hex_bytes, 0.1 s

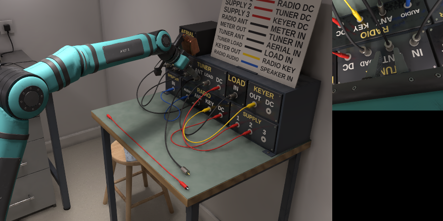R 103 506 1351, 62 68 39, -54 0 84, 27. Camera 688, 0 45 89, 100 1 0

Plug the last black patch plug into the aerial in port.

84775F79489D7FD892C23
